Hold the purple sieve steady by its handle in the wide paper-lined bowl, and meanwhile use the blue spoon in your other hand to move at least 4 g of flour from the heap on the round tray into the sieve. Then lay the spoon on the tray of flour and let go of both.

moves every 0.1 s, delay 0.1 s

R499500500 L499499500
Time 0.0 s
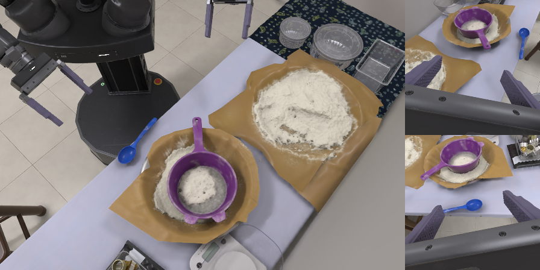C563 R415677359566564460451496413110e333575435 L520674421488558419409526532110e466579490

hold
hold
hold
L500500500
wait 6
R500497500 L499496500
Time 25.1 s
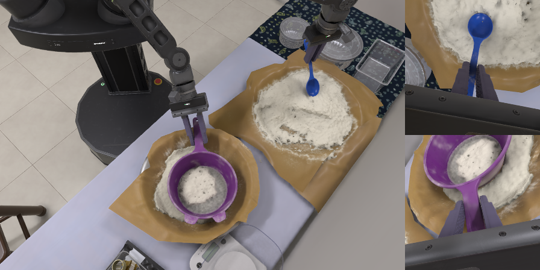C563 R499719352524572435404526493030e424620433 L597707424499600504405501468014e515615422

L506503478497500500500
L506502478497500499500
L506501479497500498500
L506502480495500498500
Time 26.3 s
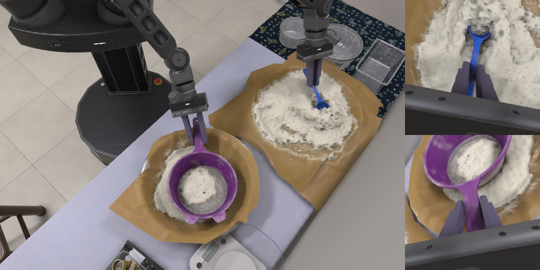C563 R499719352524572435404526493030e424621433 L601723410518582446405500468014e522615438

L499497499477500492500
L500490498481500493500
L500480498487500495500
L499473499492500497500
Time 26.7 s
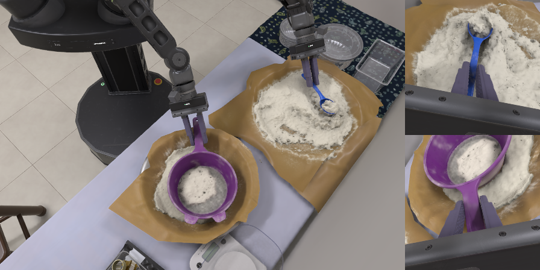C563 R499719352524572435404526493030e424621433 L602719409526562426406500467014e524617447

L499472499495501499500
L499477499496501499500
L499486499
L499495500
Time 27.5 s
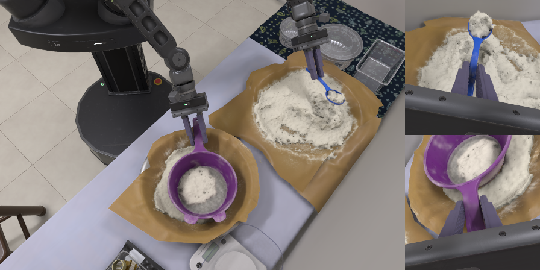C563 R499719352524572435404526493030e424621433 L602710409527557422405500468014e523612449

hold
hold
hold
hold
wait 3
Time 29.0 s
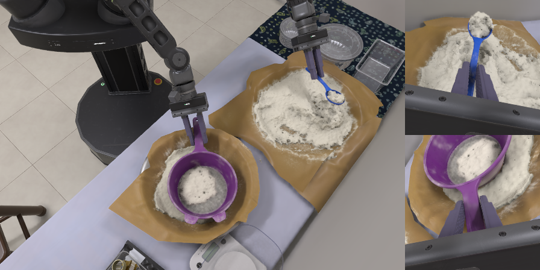C563 R499719352524572435404526493030e424621433 L602710409527557422405500468014e523612449

hold
hold
hold
hold
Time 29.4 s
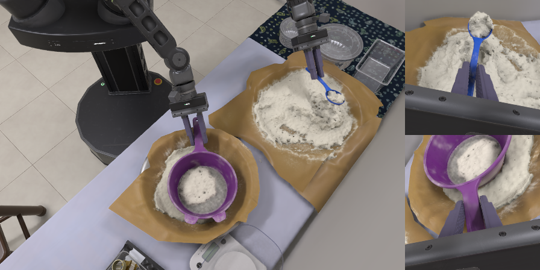C563 R499719352524572435404526493030e424621433 L602710409527557422405500468014e523612449

hold
hold
hold
hold
hold
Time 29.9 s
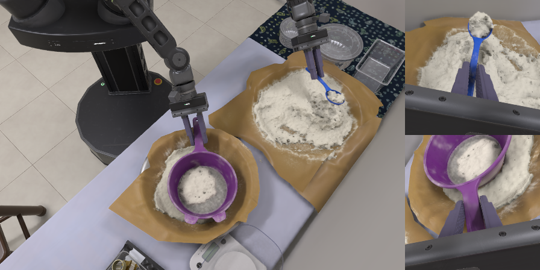C563 R499719352524572435404526493030e424621433 L602710409527557422405500468014e523612449

hold
hold
hold
hold
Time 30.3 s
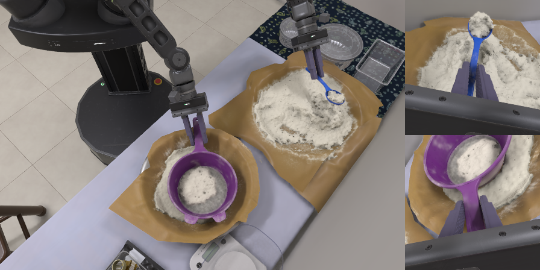C563 R499719352524572435404526493030e424621433 L602710409527557422405500468014e523612449

hold
hold
hold
hold
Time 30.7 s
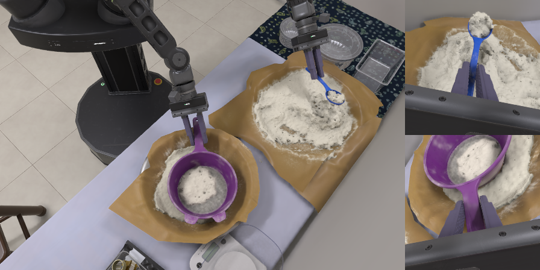C563 R499719352524572435404526493030e424621433 L602710409527557422405500468014e523612449

hold
hold
hold
hold
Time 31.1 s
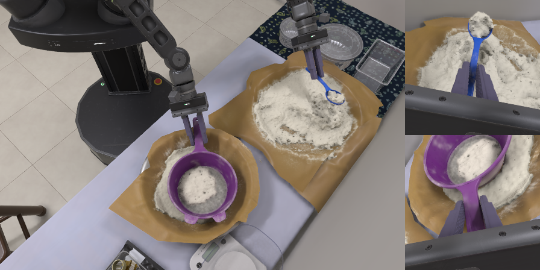C563 R499719352524572435404526493030e424621433 L602710409527557422405500468014e523612449

hold
hold
hold
hold
hold
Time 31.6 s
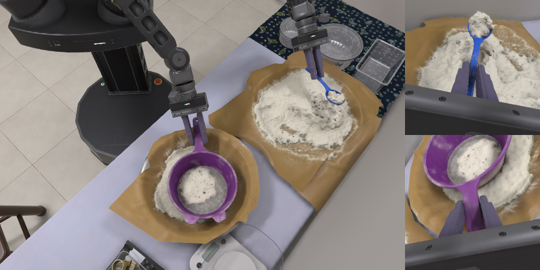C563 R499719352524572435404526493030e424621433 L602710409527557422405500468014e523612449

hold
hold
hold
hold
hold
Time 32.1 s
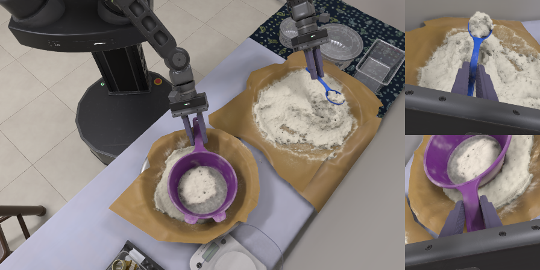C563 R499719352524572435404526493030e424621433 L602710409527557422405500468014e523612449

hold
hold
L492498495500503500500
L484497490500507500500
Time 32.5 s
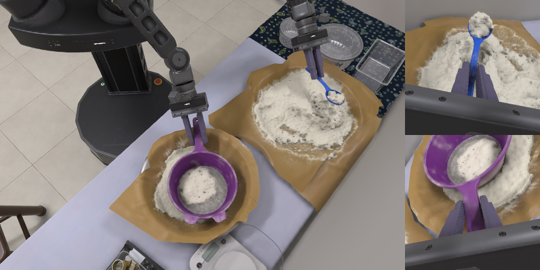C563 R499719352524572435404526493030e424621433 L601710408525557422405500469014e523612449

L477497484500511500500
L473497480500514500500e498501489
L470497477501515500500
L470497475501516500500
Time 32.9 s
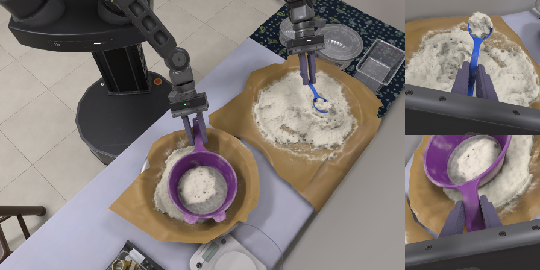C563 R499719352524572435404526493030e424621433 L590709399510558419401501488014e522610444

L470496475500516499500
L470496475500515499500
L470497475500515500500e497500493
L469497473501516499500e499501495
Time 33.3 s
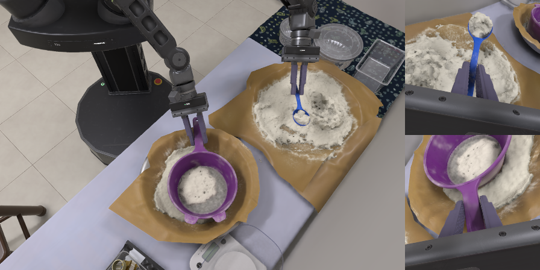C563 R499719352524572435404526493030e424621433 L577708387491558419401502512014e521610440

L470497473501515499500
L470496472500515499500
L470497471500515499500
L470497471501515498500
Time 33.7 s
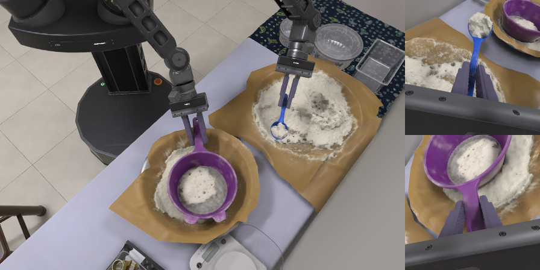C563 R499719352524572435404526493030e424621433 L564707374474560424406503535014e519609435

L469497470501515498500
L469498470500515498500
L469498469500514498500
L468497468500514497500
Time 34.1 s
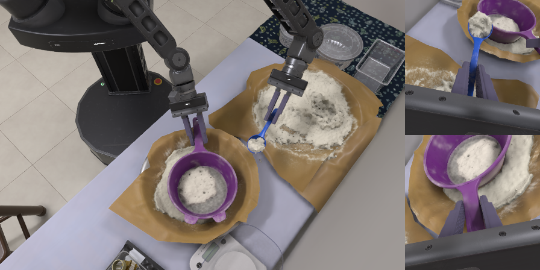C563 R499719352524572435404526493030e424621433 L551707360459562433417506555014e516610428

L467497467500515497500
L467497467500515497500
L467497467500515496500
L468498467500515495500
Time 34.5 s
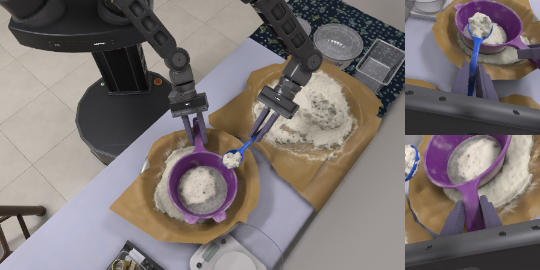C563 R499719352524572435404526493030e424621433 L537706345448564444432509573014e512612418

L473499468495515493500
L480500472489514490500
L489500478484513487500
L496500483481513486500
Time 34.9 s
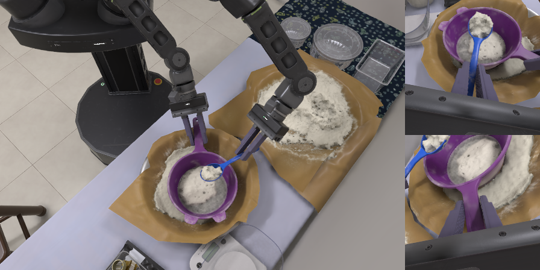C563 R499719352524572435404526493030e424621433 L528707332446565447453529583014e509615413

L499499486479513486500
L499499487478512485500
L498498487478512485500
L497496487479512485500
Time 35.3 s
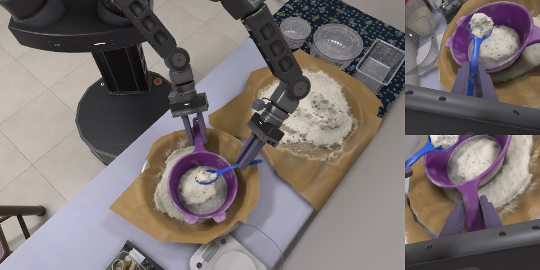C563 R499719352524572435404526493030e424621433 L528707325449558437479563575014e511617415

L496496488479512485500
L495495488478512485500
L494494489478513485500e503512501
L492493491479513485500e502511499
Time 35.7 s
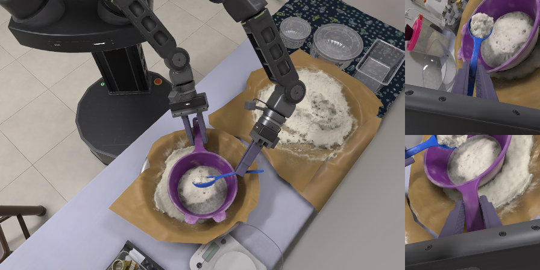C563 R499719352524572435404526493030e424621433 L526705320449548429509585551014e513621416

L491492493478512485500
L492490494478510485500
L492490497478509484500
L491488500477508484500
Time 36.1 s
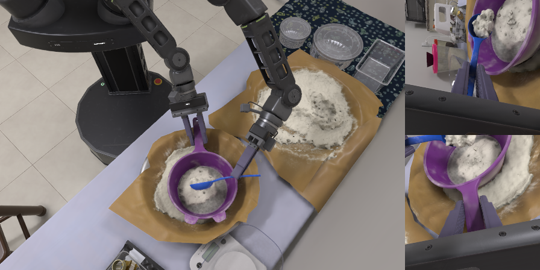C563 R499719352524572435404526493030e424621433 L523702317447537424537591518014e515623418

L491487504477507484500
L491486506477506484500
L491487508476505484500
L491488509476505484500
